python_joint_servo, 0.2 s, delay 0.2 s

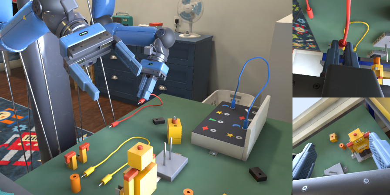R joints 4 -24 137 0 -58 -161, 456 -241 292, 82 -6 -57, -25 -93 -26, 94. L joints -2 -20 112 37 -91 90, 304 72 121, -1 -60 -80, 100 -5 2, 12. Torso joints 754. Base. Camera 768 -595 444, -52 77 -38, 83 56 0
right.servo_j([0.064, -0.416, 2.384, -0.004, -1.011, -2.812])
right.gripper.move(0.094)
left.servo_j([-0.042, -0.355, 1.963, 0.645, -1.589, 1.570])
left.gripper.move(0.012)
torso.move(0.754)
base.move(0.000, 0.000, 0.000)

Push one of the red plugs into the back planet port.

left.servo_j([0.041, -0.252, 2.184, 0.465, -1.870, 1.725])
left.gripper.move(0.000)
